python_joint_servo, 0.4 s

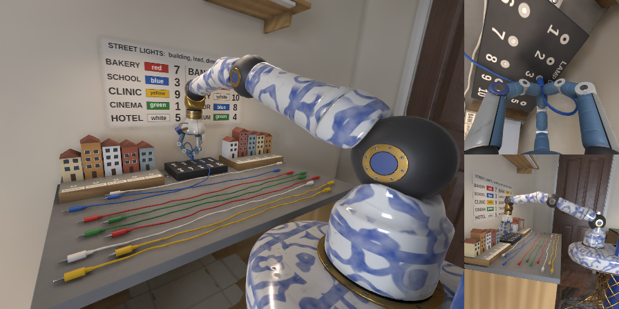R joints -3 63 -7 38 6 72 -2, 733 4 61, 13 -1 -99, 99 1 13, 3, tips 0 -9 133, 9 6 133, -7 5 134. Torso joints 493. Base. Camera -44 341 279, 80 -55 -25, -56 -83 4
arm.servo_j([-0.050, 1.101, -0.128, 0.659, 0.111, 1.254, -0.042])
arm.gripper.move(0.003)
arm.move_thumb(0.000, -0.009, 0.133)
arm.move_index(0.009, 0.006, 0.133)
arm.move_middle(-0.007, 0.005, 0.134)
torso.move(0.493)
base.move(0.000, 0.000, 0.000)

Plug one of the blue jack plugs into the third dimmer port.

arm.servo_j([-0.051, 1.121, -0.126, 0.665, 0.112, 1.232, -0.041])
arm.gripper.move(0.009)
arm.move_thumb(0.000, 0.007, 0.120)
arm.move_index(-0.012, -0.007, 0.112)
arm.move_middle(0.015, -0.008, 0.112)
